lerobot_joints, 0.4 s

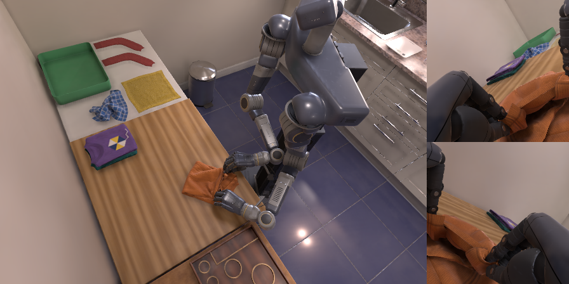R joints -70 19 -40 63 -61 -100 111, 256 174 857, 63 9 -77, 78 -6 63, 0, tips 15 39 125, 22 52 126, 4 51 125, -12 47 122, -27 49 110. L joints 4 -19 52 88 90 -90 -98, 302 293 857, 47 -42 -78, -68 39 -62, 0, tips 14 -38 126, 22 -51 126, 4 -49 125, -12 -47 122, -28 -49 109. Torso joints 657. Base. Camera 466 710 1945, -12 -54 -84, -99 7 10
{"right_j1.pos": -69.7, "right_j2.pos": 18.6, "right_j3.pos": -39.7, "right_j4.pos": 63.3, "right_j5.pos": -61.3, "right_j6.pos": -100.0, "right_j7.pos": 111.5, "right_grip.pos": 0, "right_thumb_x.pos": 14.9, "right_thumb_y.pos": 38.8, "right_thumb_z.pos": 124.8, "right_index_x.pos": 21.5, "right_index_y.pos": 52.4, "right_index_z.pos": 126.3, "right_middle_x.pos": 3.5, "right_middle_y.pos": 50.7, "right_middle_z.pos": 125.4, "right_ring_x.pos": -12.4, "right_ring_y.pos": 47.3, "right_ring_z.pos": 121.5, "right_little_x.pos": -27.2, "right_little_y.pos": 49.2, "right_little_z.pos": 109.7, "left_j1.pos": 3.8, "left_j2.pos": -18.7, "left_j3.pos": 51.9, "left_j4.pos": 87.9, "left_j5.pos": 90.4, "left_j6.pos": -90.4, "left_j7.pos": -97.7, "left_grip.pos": 0, "left_thumb_x.pos": 14.5, "left_thumb_y.pos": -38.5, "left_thumb_z.pos": 125.6, "left_index_x.pos": 21.6, "left_index_y.pos": -50.5, "left_index_z.pos": 125.6, "left_middle_x.pos": 4.0, "left_middle_y.pos": -48.8, "left_middle_z.pos": 125.1, "left_ring_x.pos": -12.4, "left_ring_y.pos": -47.1, "left_ring_z.pos": 121.9, "left_little_x.pos": -27.6, "left_little_y.pos": -48.7, "left_little_z.pos": 109.3, "t1.pos": 656.8, "forward.pos": 0.0, "left.pos": 0.0, "turn_left.pos": 0.0}

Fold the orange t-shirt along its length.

{"right_j1.pos": -73.7, "right_j2.pos": 21.0, "right_j3.pos": -40.0, "right_j4.pos": 56.9, "right_j5.pos": -59.9, "right_j6.pos": -102.5, "right_j7.pos": 115.7, "right_grip.pos": 0, "right_thumb_x.pos": 16.2, "right_thumb_y.pos": 56.0, "right_thumb_z.pos": 118.7, "right_index_x.pos": 20.1, "right_index_y.pos": 41.1, "right_index_z.pos": 122.0, "right_middle_x.pos": 4.1, "right_middle_y.pos": 46.2, "right_middle_z.pos": 123.1, "right_ring_x.pos": -12.4, "right_ring_y.pos": 48.1, "right_ring_z.pos": 121.5, "right_little_x.pos": -27.6, "right_little_y.pos": 49.6, "right_little_z.pos": 109.7, "left_j1.pos": -0.1, "left_j2.pos": -20.3, "left_j3.pos": 55.1, "left_j4.pos": 83.9, "left_j5.pos": 94.7, "left_j6.pos": -90.4, "left_j7.pos": -101.7, "left_grip.pos": 0, "left_thumb_x.pos": 16.3, "left_thumb_y.pos": -58.6, "left_thumb_z.pos": 118.5, "left_index_x.pos": 20.1, "left_index_y.pos": -38.2, "left_index_z.pos": 120.9, "left_middle_x.pos": 4.4, "left_middle_y.pos": -45.2, "left_middle_z.pos": 123.3, "left_ring_x.pos": -12.4, "left_ring_y.pos": -47.1, "left_ring_z.pos": 121.9, "left_little_x.pos": -27.7, "left_little_y.pos": -49.4, "left_little_z.pos": 109.3, "t1.pos": 657.1, "forward.pos": 0.1, "left.pos": 0.0, "turn_left.pos": 0.0}
